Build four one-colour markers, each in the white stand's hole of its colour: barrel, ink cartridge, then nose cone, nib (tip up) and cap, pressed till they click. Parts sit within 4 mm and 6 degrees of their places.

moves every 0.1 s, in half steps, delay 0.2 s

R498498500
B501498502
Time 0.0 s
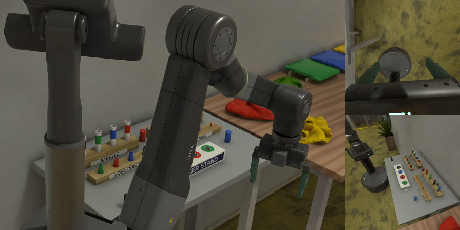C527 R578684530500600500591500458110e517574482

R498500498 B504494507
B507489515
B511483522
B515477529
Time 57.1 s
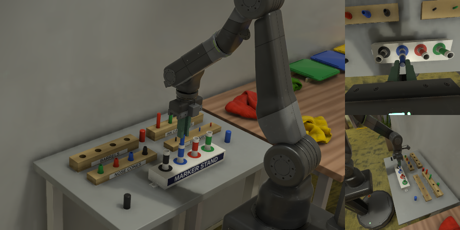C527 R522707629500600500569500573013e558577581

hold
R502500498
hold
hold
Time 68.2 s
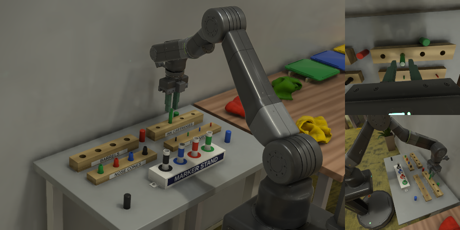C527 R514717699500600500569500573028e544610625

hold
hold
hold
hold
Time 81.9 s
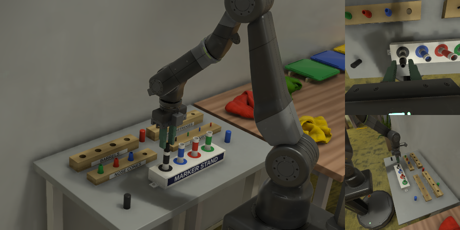C527 R509707617500600500569500573028e552578576

R426526543
R420548544
R426552541
R437554536
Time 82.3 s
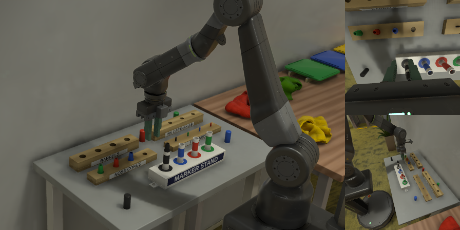C527 R493709626501600500569500573028e541585582

R450552528
R472542516
R489530509
R498516502
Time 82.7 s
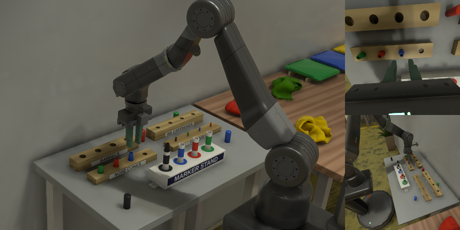C527 R482720632501600500569500573028e531594588

R500504500
hold
hold
R502510500
R502524498
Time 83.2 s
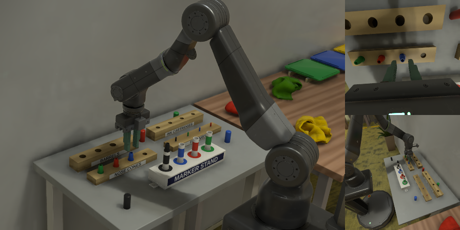C527 R481723633500600500569500573028e528597590

R502534498
R502534500
R502528500
R502518498
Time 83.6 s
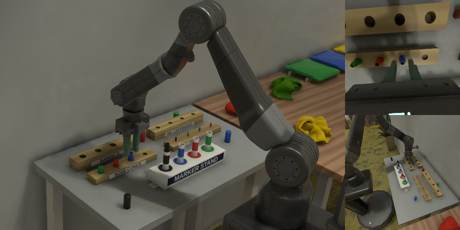C527 R481728633500600500569500573028e525599591

R502508498
hold
hold
R502498500500500500481
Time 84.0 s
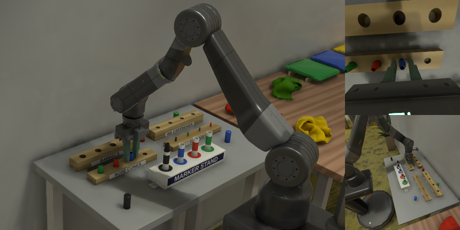C527 R482732633500600500569500573028e523602592

hold
hold
hold
hold
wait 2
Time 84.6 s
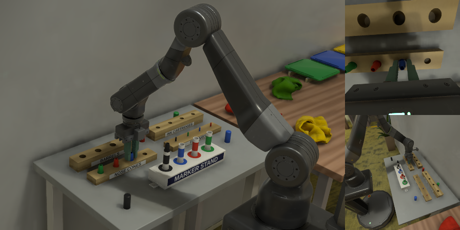C527 R482732633500600500569500573015e523602592

R502498498500500500494
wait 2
R502482500
R504462499
R525440497
R547428496
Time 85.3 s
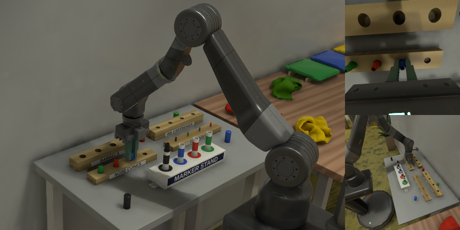C527 R482730633500600500569500573015e525599591

R573432493
R592444492
R600452491
R602458489
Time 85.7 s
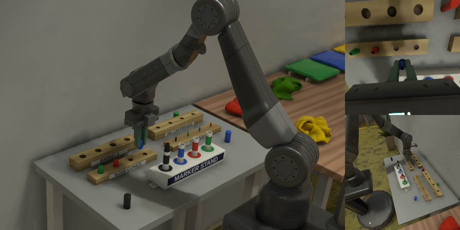C527 R491717632500600500569500573015e536590588

R596462490
R586468491
R563484494
R539500495
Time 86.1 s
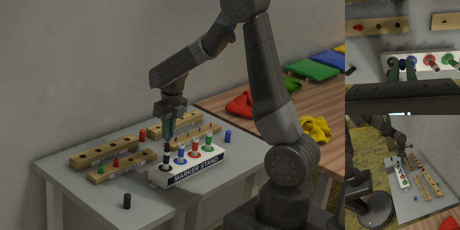C527 R513707630500600500569500573015e552580583

R516504498
hold
R502500498
hold
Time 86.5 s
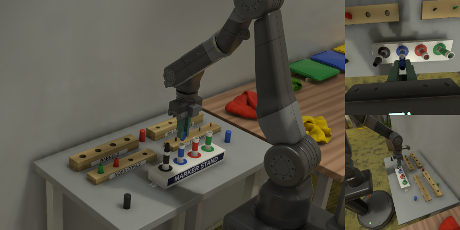C527 R522706629500600500569500573015e558577581

hold
R500508500
R500518498
R500518498
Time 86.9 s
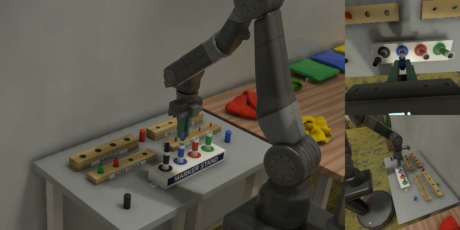C527 R523706629500600500569500573015e558577581

R500514498
R502512500
R502514500
R502516498
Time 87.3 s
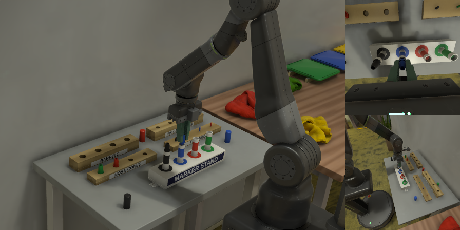C527 R522710629500600500569500573015e556578583

R500518498
R502520498
R502526498
hold
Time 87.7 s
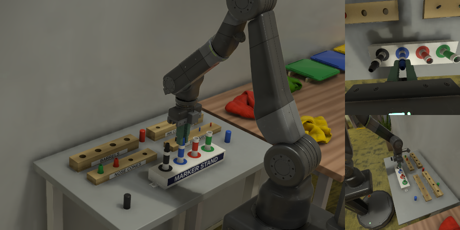C527 R522712629500600500569500573015e554579584

R502522498
R502512498
R502500498
R502490498
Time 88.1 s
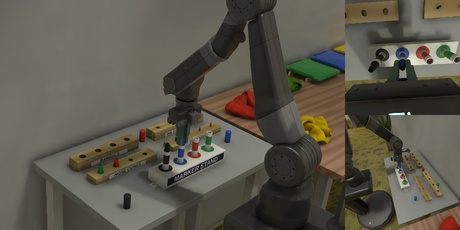C527 R522712629500600500569500573015e554579584

R502482498
R500484500
hold
hold
